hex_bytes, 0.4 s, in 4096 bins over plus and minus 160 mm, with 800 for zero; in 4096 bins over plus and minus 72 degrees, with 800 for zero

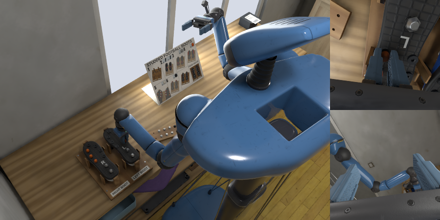R 172 943 1242, -64 -13 -76, -76 24 60, 94. L -169 1454 920, 0 100 0, -72 0 -69, 15. Base. Camera 2388, 3 79 61, 100 -4 0

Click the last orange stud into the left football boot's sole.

8008008008008008000007FC7FD819800800800BC9800800800
